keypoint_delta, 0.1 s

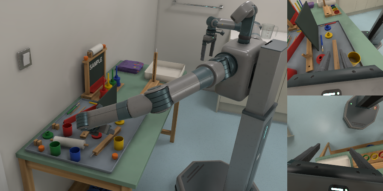R 511 677 2009, 0 100 1, -62 0 -78, 128. L -136 837 1214, 32 65 69, 91 0 -41, 40. Base. Camera 1671, 3 46 89, 100 -6 0

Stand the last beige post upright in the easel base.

R500500500500500500500500500 L500510500 B500500500
